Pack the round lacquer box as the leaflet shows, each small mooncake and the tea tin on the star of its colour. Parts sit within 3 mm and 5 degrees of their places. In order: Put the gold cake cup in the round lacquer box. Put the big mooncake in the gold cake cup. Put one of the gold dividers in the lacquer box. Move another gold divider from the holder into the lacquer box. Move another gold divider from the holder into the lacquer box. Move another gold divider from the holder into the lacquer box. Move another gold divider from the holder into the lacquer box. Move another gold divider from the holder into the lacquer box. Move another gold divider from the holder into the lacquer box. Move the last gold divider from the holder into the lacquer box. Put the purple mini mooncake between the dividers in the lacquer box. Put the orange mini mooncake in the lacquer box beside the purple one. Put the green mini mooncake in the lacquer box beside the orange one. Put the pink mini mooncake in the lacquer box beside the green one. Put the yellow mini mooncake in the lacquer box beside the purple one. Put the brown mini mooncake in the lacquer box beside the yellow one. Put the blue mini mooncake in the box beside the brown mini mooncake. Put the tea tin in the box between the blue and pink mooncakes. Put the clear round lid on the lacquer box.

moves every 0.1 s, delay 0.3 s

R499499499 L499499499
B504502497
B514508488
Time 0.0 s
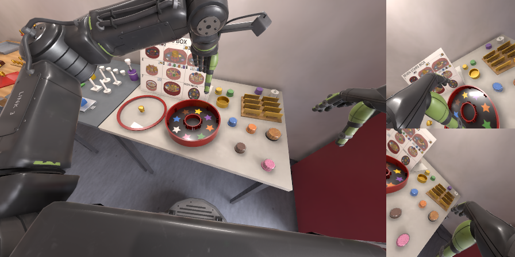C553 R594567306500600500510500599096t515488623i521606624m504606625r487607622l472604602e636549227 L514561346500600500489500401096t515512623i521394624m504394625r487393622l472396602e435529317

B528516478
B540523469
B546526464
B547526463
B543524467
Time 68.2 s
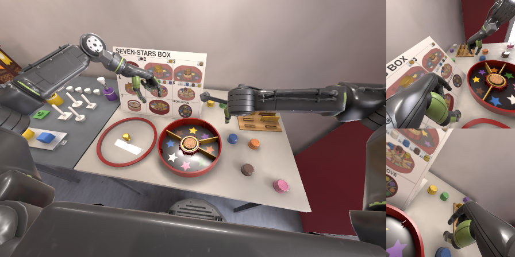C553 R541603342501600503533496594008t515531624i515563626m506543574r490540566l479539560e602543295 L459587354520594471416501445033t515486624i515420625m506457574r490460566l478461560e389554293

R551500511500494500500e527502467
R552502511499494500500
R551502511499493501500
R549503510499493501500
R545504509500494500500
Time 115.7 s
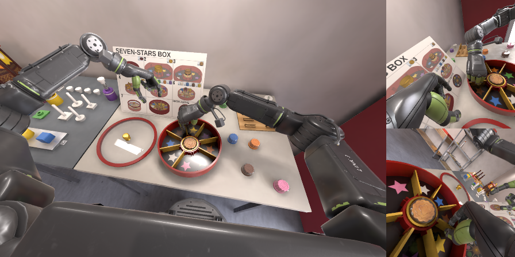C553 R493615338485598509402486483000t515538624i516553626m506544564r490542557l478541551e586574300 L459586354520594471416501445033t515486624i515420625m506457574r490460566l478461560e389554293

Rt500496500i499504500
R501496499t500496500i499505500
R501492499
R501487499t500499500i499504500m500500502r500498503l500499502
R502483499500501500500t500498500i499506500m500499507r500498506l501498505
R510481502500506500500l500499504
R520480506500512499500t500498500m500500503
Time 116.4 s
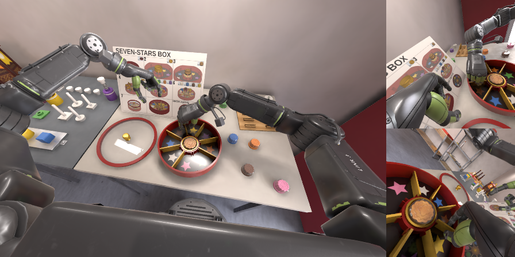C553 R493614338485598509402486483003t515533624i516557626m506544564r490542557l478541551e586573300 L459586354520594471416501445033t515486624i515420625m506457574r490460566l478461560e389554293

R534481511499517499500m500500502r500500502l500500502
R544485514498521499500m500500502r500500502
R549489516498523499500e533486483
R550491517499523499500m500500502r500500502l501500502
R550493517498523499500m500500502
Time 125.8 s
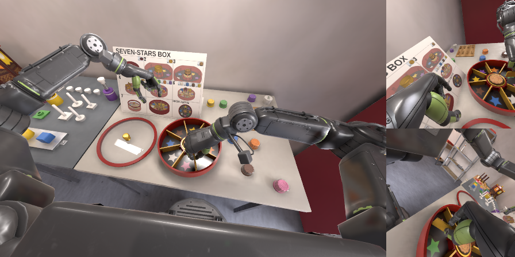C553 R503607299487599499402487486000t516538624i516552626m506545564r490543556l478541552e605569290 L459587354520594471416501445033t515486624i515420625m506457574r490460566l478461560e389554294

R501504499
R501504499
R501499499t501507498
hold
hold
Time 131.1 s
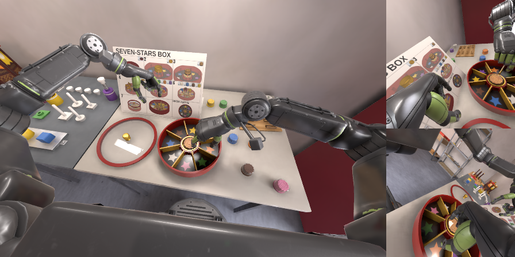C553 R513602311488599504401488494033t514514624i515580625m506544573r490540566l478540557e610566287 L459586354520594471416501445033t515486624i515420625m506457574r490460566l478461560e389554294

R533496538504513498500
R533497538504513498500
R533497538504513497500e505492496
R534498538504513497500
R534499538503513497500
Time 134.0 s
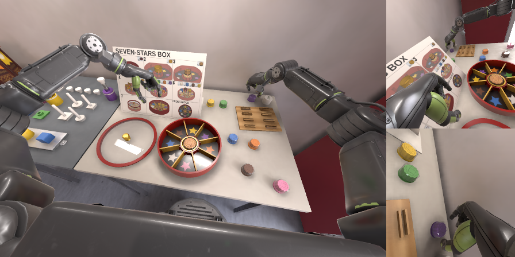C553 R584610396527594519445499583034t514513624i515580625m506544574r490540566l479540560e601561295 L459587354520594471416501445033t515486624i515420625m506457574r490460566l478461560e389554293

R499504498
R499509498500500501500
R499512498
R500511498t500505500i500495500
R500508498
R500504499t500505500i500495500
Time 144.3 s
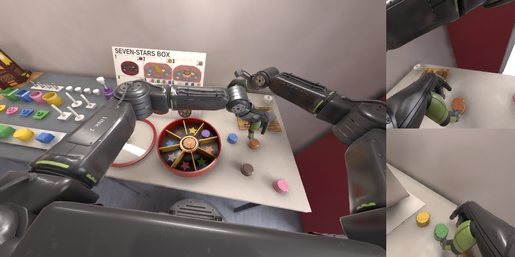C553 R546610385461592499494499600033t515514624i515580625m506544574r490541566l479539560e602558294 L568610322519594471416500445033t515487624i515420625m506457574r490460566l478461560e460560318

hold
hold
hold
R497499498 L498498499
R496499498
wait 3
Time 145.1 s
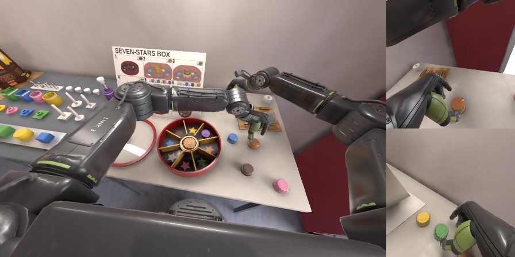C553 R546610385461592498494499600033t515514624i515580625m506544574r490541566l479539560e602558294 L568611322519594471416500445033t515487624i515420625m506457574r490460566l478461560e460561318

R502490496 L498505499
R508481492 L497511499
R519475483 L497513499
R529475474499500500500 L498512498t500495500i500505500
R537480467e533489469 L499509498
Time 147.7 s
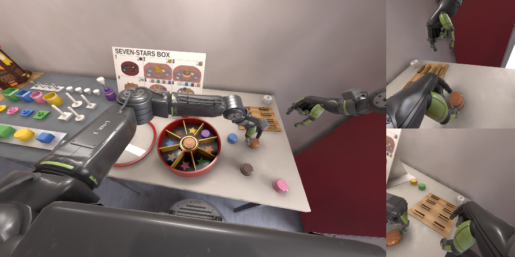C553 R603596338462592498494499600033t515514624i515580625m506544574r490541566l479539560e635552240 L567617323519594471416500445022t515480624i515429625m506456568r490459561l479459555e459565318

L471466496500503500500
L461470495500503500500e466481504
Re501498500 L455478493500503500500
L452485493500504500500
L452491493500504500500
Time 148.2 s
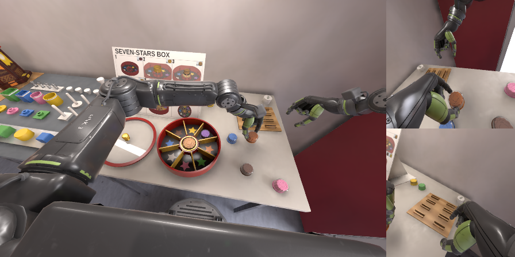C553 R603596338462592498494499600033t515514624i515580625m506544574r490541566l479539560e635552240 L557603321519594471414501449022t515480624i515429625m506456568r490459561l479459555e451558320

L451498493499503501500
L452502493499503501500
L457507494500504500500
L465511495500504500500
L477513496499503500500
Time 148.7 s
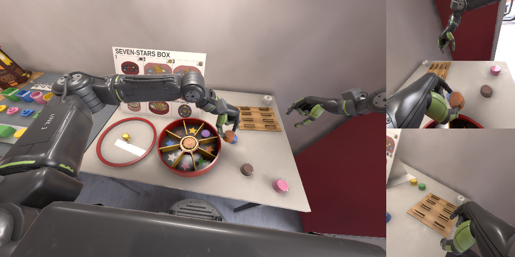C553 R603596338462592498494499600033t515514624i515580625m506544574r490541566l479539560e635552240 L532597318517594470411501454022t515480624i515429625m506456568r490459561l479459555e427554318

L487512498499502500500
L494507499
hold
L499500499
hold
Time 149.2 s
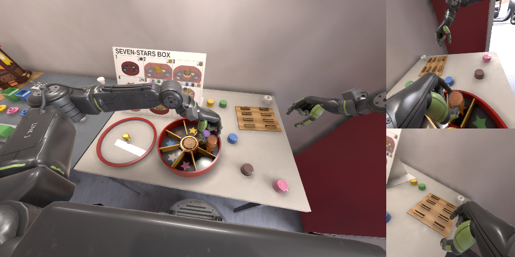C553 R604596338462592498494499600033t515514624i515580625m506544574r490541566l479539560e635552240 L519604316516594468409501458022t515480624i515429625m506456568r490459561l479459555e413559312

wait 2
L499504499501500501500
L499510499
L499516499e501505500
L498520499
L499518499
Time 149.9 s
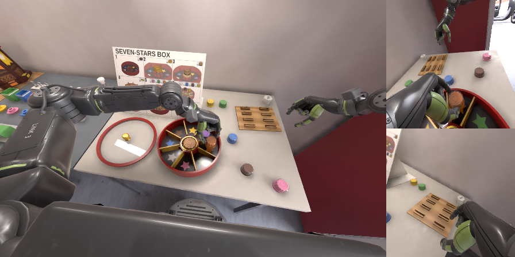C553 R604596338462592498494499600033t515514624i515580625m506544574r490541566l479539560e635552240 L518606316515594469409501459022t515480624i515429625m506456568r490459561l479459555e412559312

L499515500
L499511500
L499507499
L499503499
hold
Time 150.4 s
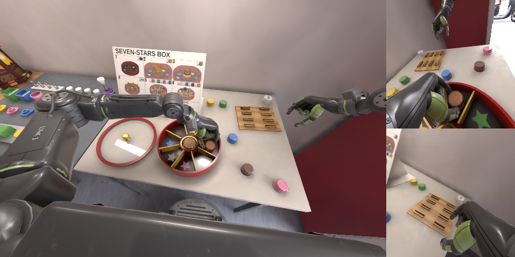C553 R604596338462592498494499600033t515514624i515580625m506544574r490541566l479539560e635552240 L518615316515594469409500459022t515480624i515429625m506456568r490459561l479459555e413563311

hold
R491496505 Lt499496500r500500499
R483494513 Lt500499500i501501500r500500499
R471494522 Lt500501500i500499500r500500501
R463496529 Lt501502500i500498500r500500501
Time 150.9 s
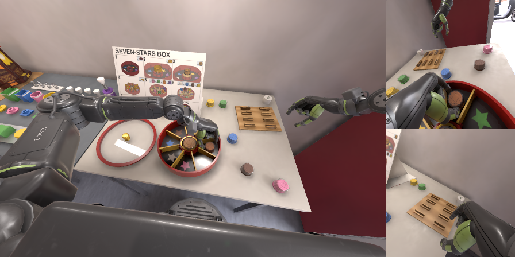C553 R603596338462592498494499600033t515514624i515580625m506544574r490541566l479539560e635552240 L518616316515594469409501458022t515480624i515429625m506456568r490459561l479459555e413565311

R457498534e489499541 L499495499t500502500
R456500535e486497542 L499491499t500501500i500499500
R456501534501501500500 L499485499i500498500m500500502r500500502l500500501
R456503534 L498480499t500504500i500494500m500500504l500501503
R456504534 L497472500502497500500t500505500i500494500m500500504
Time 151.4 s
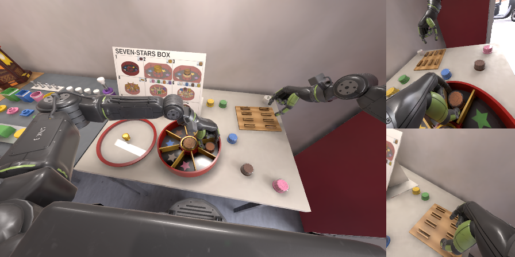C553 R585595353461592498494500600033t515514624i515580625m506544574r490541566l479539560e632552255 L518615316515594469409501458025t515482624i515427625m506456568r491459562l479459555e413564311

R456506534501500500500 L493467503504494501500t500504500m500500503r499500502l500501503
R457508534 L484463510505492503500m500500502e489472497
R458511533e465504539 L475461518505490504500r500500502
R462516529e465505534 L467466523506489504500
R468518524e469508526 L463472528506489504500
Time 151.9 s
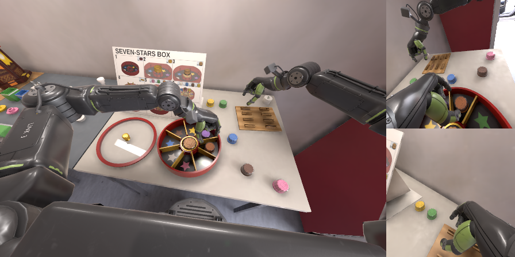C553 R562598372461592498494499600033t515514624i515580625m506544574r490541566l479539560e619553278 L516602318515595474412501453033t515486624i515420625m506457573r490459564l479461559e411558311

R480521515 L460480530506489504500
R490517508 L460484531506489504500
R497509502 L459489531506489505500
R500502499 L459492531505489506500
L462495530505489506500
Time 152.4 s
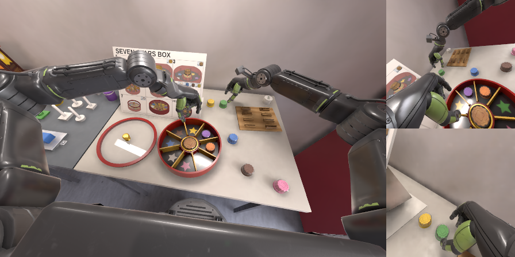C553 R546608385461592498495500600033t515514624i515580625m506544574r490541566l479539560e603557294 L497587333512598487423501436033t515486624i515420625m506457574r490459566l478461560e400546304

L467498527505489506500
L475502520504490505500
L484503512503493504500
L492502505502496502500
L498500501
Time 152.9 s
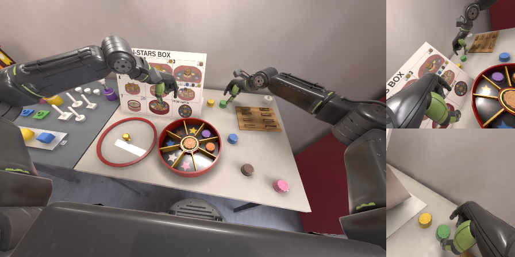C553 R545610385461592499495499600033t515514624i515580625m506544574r490541566l479539560e602558295 L477585350504600498438501421033t515486624i515420625m506457574r490459566l478461560e392544296

hold
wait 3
R501499500 L502499499
hold
hold
hold
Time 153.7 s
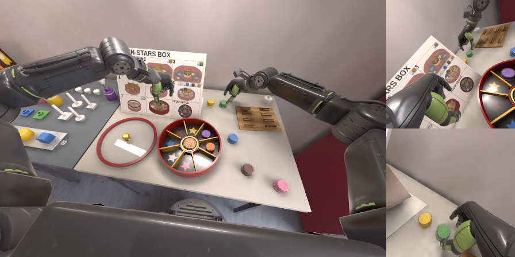C553 R545610385461592499495499600033t515514624i515580625m506544574r490541566l479539560e602558294 L474586352501600500442501418033t515486624i515420625m506457574r490459566l478461560e391545295

R499504497
R499510496501499500500
R499513497
R500511499t500506500i500495500
R500508499
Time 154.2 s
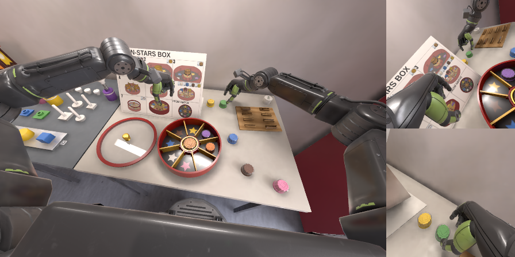C553 R545610385461592499495499600033t515514624i515580625m506544574r490541566l479539560e602559295 L474586352501600500442501418033t515486624i515420625m506457574r490459566l478461560e391545296

R500504499t500506500i500495500
Rt500504500i500495500
Rt500503500i500495500
Rt500503500i500495500
Rt500502500i500498500
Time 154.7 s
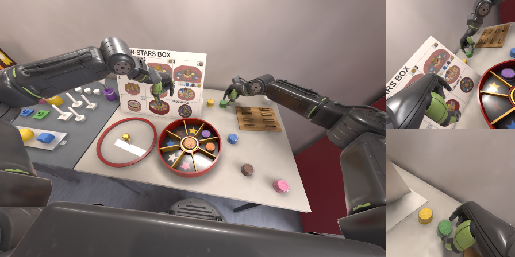C553 R545616385461592499494499600025t515519624i515575625m506544574r490541566l479539560e602562294 L474586352501600500442501418033t515486624i515420625m506457574r490459566l478461560e391545296

Rt500504499i500497499m500500498r500500498l500500498
Rt500506499i500495499m500500497r500500497
Ri501495499m500500497r500500497l500500497
R500495498m500500497r500500497
R500490498m500500497l500501498
R498482494500496500500r500501498
R495477488499491500500
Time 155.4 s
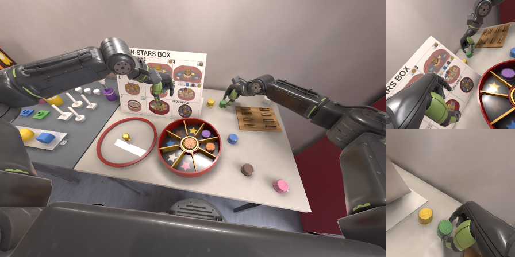C553 R545616385461592499494499600022t515521624i515572625m507544571r490541564l479539557e602562294 L474586352501600500442501418033t515486624i515420625m506457574r490459566l478461560e391545296

R491475476499486500500e510490494
R486476465500484500500e514490491
R482481458500483500500e516493487
R481485456500482500500
R481489455499482500500
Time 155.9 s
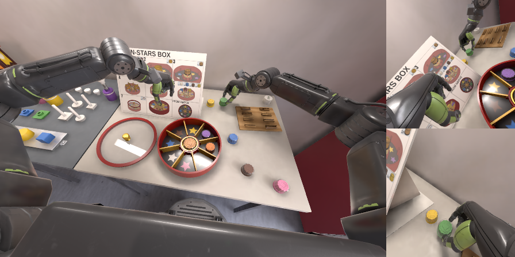C553 R543607379461592494482499598022t515521624i515572625m507544569r490541561l478540555e605558292 L474586352501600500442501418033t515486624i515420625m506457574r490459566l478461560e391545296

R480491454499482500500 L500500499
R480492453499482501500
R480494453499482501500e506499494
R480495454500482500500
R479496454500482500500
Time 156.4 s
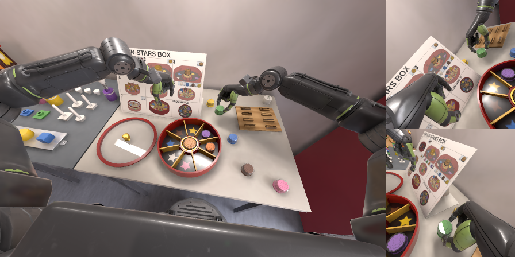C553 R533600356466592482451499587021t515521624i515572625m507544569r490541561l478540555e612556287 L474586352501600500442501418033t515486624i515420625m506457574r490459566l478461560e391545296

R479498454499482500500
R480499454499482500500
R480500453500482501500e499502501
R480501454500483501500
R482503459500483500500t501505499
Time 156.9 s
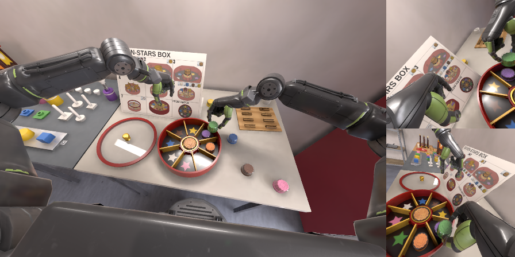C553 R522598330474593472425499566021t515521624i515572625m507544569r490541561l478540555e615557284 L474586352501600500442501418033t515486624i515420625m506457574r490459566l478461560e391545296

R485505465499483500500
R489506475499485500500
R493507483500489500500
R496504491500494500500
hold
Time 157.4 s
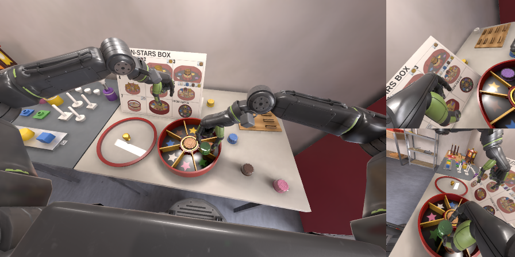C553 R513600307484593466408498538021t515521624i515572625m507544569r490541561l478540555e612559286 L474586352501600500442501418033t515486624i515420625m506457574r490459566l478461560e391545296

hold
hold
R501505500500500501500
R502511500
R502517499
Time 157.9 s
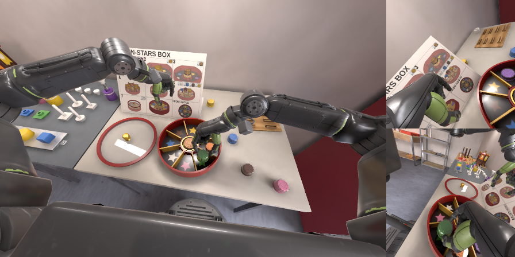C553 R511602303488593464404499528021t515521624i515572625m507544569r490541561l478540555e610561288 L474586352501600500442501418033t515486624i515420625m506457574r490459566l478461560e391545296

R501519499501500500500
R500519499e500506499
R500515499
R500511499
R501507499
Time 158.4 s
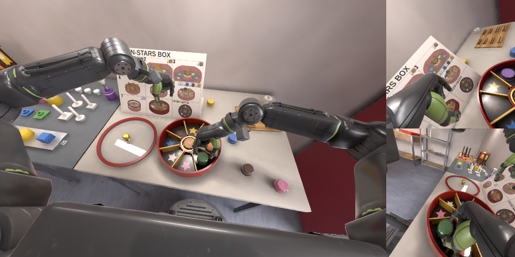C553 R511610303488593464404498528021t515521624i515572625m507544569r490541561l478540555e610565287 L474586352501600500442501418033t515486624i515420625m506457574r490459566l478461560e391545296

R501503499
R500500499
hold
hold
Rt501503500i500497500
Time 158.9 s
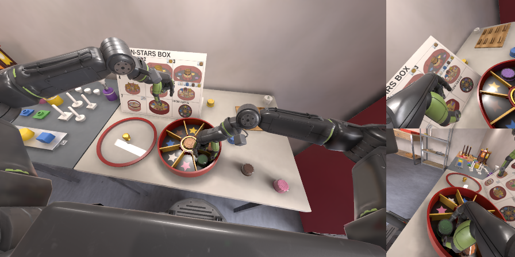C553 R511614303488593465404498528021t515521624i515572625m507544569r490541561l478540555e610567287 L474586352501600500442501418033t515486624i515420625m506457574r490459566l478461560e391545296

Rt500501500i500499500
Rt500499500i500501500
Rt500498500i500502500
Rt500499500
hold
Rm500500502r500500502l500500501
Ri500501500m500500504l500500502
Rm500500504r500500502
R501495499m500500503r500500502l500500502
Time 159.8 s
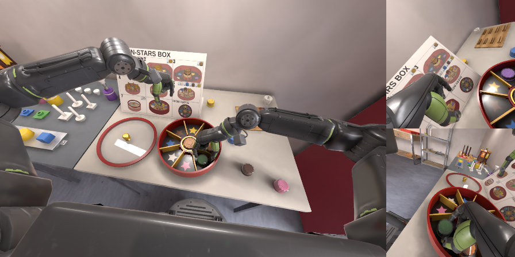C553 R511615303488593465404498528024t515519624i515574625m507544569r490541561l478540556e610567287 L474586352501600500442501418033t515486624i515420625m506457574r490459566l478461560e391545296

R501491499r500500502
R500485499m500500501
R502481499t500495500i500505500r500499501
R510479496501500500500r500499501l501499501
R520479493502500500500
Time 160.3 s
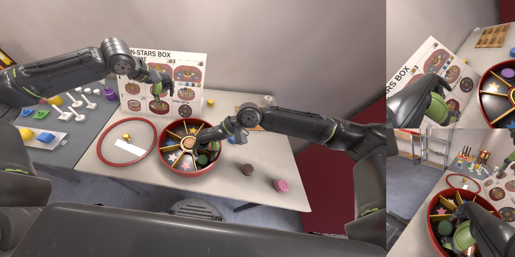C553 R511612303488593464404498528025t515519624i515575625m507544573r490541565l478540558e610566287 L474586352501600500442501418033t515486624i515420625m506457574r490459566l478461560e391545296

R534483488503500499500
R544487484503500499500
R549491482503500499500t500499500e532489455
R550494482503499499500e531488450
R550496482503499498500
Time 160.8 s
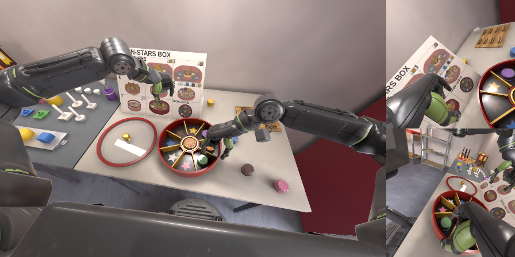C553 R522602300488594468404498528032t515515624i515579625m507544574r490540566l479539559e618561280 L474586352501600500442501418033t515486624i515420625m506457574r490459566l478461560e391545296

R550498482503500498500
R550500482503500499500
R550503482503500499500 L500499499
R550505482503500498500
R549507482503499498500
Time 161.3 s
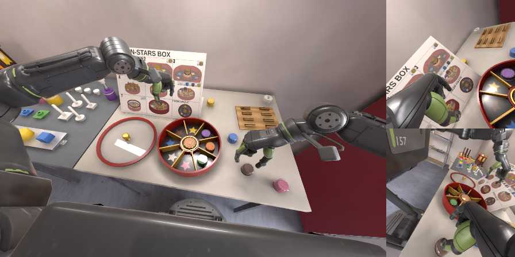C553 R550600291491596475404498528033t515514624i515579625m507544574r490540566l479539559e633555253 L474586352501600500442501418033t515486624i515420625m506457574r490459566l478461560e391545296

R544510484503499498500
R536513487503500498500
R524515491503500499500
R513514494503500499500
R505509497
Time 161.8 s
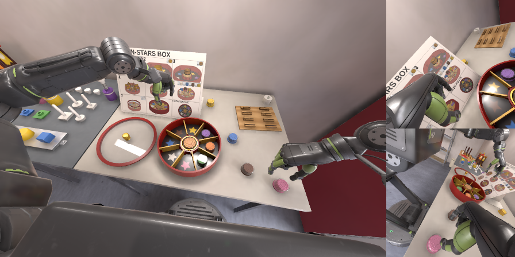C553 R576605283493598481404499528033t515514624i515579625m507544574r490540566l479539559e636550224 L474586353501600500442501418033t515486624i515420625m506457574r490459566l478461560e391545297

R501502499
hold
hold
hold
hold
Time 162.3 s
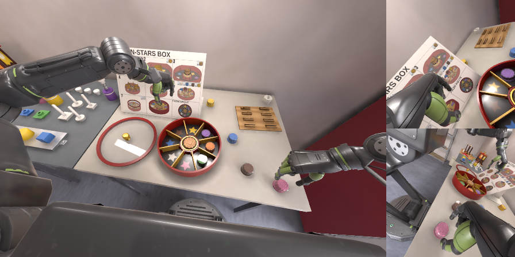C553 R581610281494599484404499528033t515514624i515579625m507544574r490540566l479539559e635548217 L474586353501600500442501418033t515486624i515420625m506457574r490459566l478461560e391545297

R499499500
R498500500
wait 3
R499504499
R498509499
R498512500
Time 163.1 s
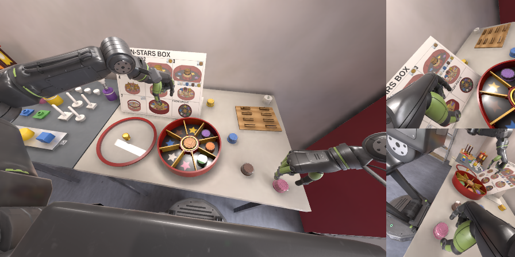C553 R581610281494599484404499528033t515514624i515579625m507544574r490540566l479539559e635548218 L474586353501600500442501418033t515486624i515420625m506457574r490459566l478461560e391545297

R499512500t500505500i500495500
R499508499
R499504499t500505500i500495500
Rt500504500i500495500
Rt500504500i500495500
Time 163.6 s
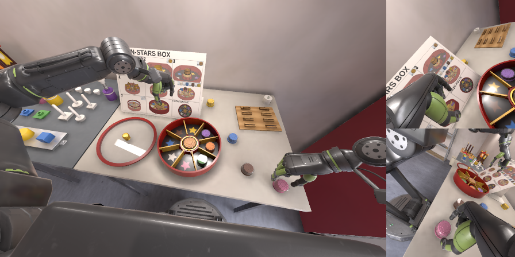C553 R581615281494599484404499528029t515516624i515577625m507544574r490540566l479539559e636548219 L474586353501600500442501418033t515486624i515420625m506457574r490459566l478461560e391545297

Rt500504500i500495500
Rt500501500i500498500
Rt500503499i501496499m500500498r500500498l500500499
Rm500500497r500500497l500500497
Rt500506499i500495499m500500497
R500496499m500500497r500500497
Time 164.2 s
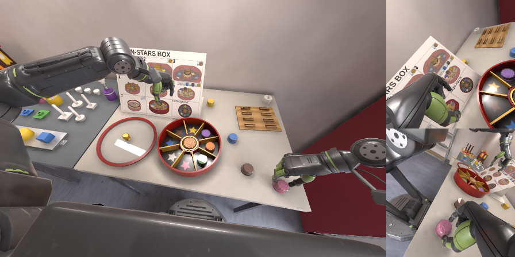C553 R580616281494599484404499528023t515520625i515572626m507544574r490540566l479539559e636549220 L474586353501600500442501418033t515486624i515420625m506457574r490459566l478461560e391545297

R499491500r500501498l500501498
R494482501500496500500
R486476502500492500500
R473474505500488500500
R461475508500485500500
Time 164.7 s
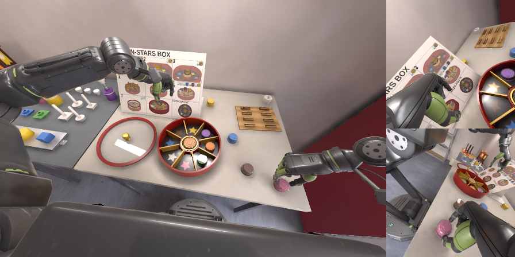C553 R580614281494599484404499527022t515521624i515571625m507544569r490541561l478540556e635548219 L474586353501600500442501418033t515486624i515420625m506457574r490459566l478461560e391545297

R454480509500484500500e500510554
R451485509500484500500
R451488509500484500500
R450491509500484500500
R450492509500484500500
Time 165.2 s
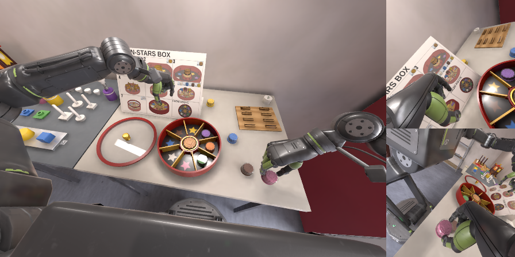C553 R562602285499599484400499502022t515521624i515571625m507544569r490541561l478540555e636553236 L474586353501600500442501418033t515486624i515420625m506457574r490459566l478461560e391545297

R449494508500484501500e469504563
R449496509500484501500e461502561
R450497509501485500500e456502556
R450498508501485500500e452504550
R450499508501484501500e447502545
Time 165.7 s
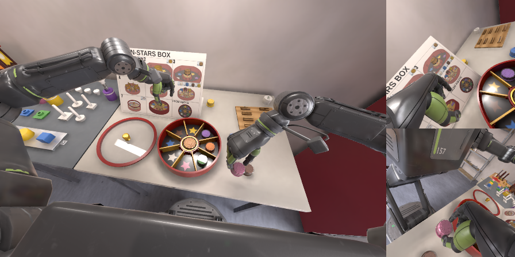C553 R535598289503599483404498471022t515521624i515571625m507544569r490541561l478540555e624557272 L474586352501600500442501418033t515486624i515420625m506457574r490459566l478461560e391545296

R450500508500484501500e445502539
R451502508500484500500e443502533
R455504507501484500500
R462505506501484501500
R473507504500487501500
